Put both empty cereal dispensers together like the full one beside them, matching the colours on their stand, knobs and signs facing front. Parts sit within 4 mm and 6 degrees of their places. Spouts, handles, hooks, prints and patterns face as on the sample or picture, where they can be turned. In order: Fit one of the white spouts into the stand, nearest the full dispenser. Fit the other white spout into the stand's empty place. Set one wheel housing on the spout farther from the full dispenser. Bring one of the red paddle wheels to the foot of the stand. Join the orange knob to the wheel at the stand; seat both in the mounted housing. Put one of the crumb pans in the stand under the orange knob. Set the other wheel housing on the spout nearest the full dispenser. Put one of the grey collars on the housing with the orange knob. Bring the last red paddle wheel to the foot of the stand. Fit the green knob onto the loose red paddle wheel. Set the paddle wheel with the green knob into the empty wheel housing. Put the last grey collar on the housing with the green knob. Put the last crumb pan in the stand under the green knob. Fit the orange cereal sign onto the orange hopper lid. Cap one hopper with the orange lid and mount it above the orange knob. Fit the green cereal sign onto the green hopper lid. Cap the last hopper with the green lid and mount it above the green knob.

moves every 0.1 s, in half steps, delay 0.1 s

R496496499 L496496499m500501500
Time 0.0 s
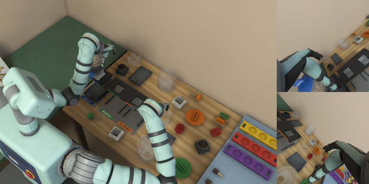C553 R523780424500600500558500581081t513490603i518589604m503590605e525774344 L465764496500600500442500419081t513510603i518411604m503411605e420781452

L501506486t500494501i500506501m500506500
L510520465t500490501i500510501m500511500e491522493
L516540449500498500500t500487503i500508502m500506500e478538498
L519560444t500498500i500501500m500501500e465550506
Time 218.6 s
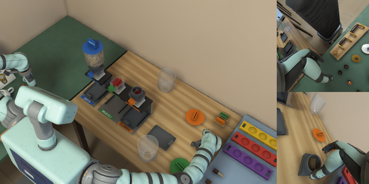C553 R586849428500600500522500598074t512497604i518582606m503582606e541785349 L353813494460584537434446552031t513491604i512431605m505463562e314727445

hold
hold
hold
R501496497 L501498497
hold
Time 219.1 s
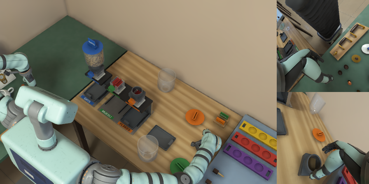C553 R586849428500600500522500598074t512497604i518582606m503582606e541785349 L353813494460584537434446552031t513491604i512431605m505463562e314727445

L501496497
hold
hold
R498520496
R498540496
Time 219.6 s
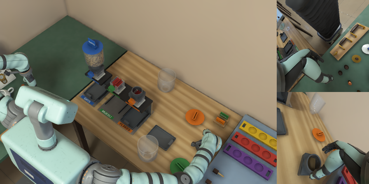C553 R586849428500600500522500598074t512497604i518582606m503582606e540786349 L353812493460584537434446552031t513491604i512431605m505463562e314727445

R499540498
R499532498
R497518499
hold
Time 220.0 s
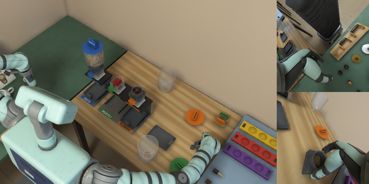C553 R586858428500600500522500598074t512497604i518582606m503582606e538790353 L354812494460584537434446552031t513491604i512431605m505463562e314727445

hold
Rt500503500i500498500m500498500
Rt500506500i500496500m500496500
Rm500496500
Rt500505500i500496500m500495500
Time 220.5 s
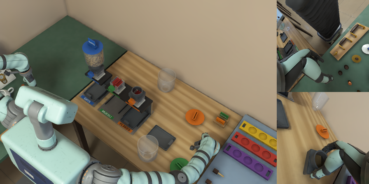C553 R586858428500600500522500598067t513500604i518579606m503580606e538790353 L353812493460584537434446552031t513491604i512431605m505463562e314727445

Rt500505500i500496500m500495500
Rt500505500m500495500
Rt500505500i500496500m500495500
Rt500505500i500496500m500495500
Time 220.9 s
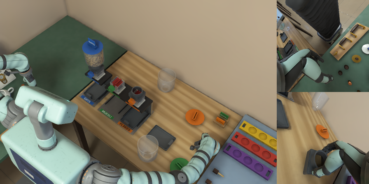C553 R586858428500600500522500598055t513507604i517574606m503573606e538790353 L353812493460584537434446552031t513491604i512431605m505463562e314727445

Rt500501500m500498500
Ri500501500m500500499
Rt500507500i500498500m500498499
Rt501514499i500493500m500496499
Rt501518498i500489499m500494499
Rm500493499
Rt501517498i500489499m500492499
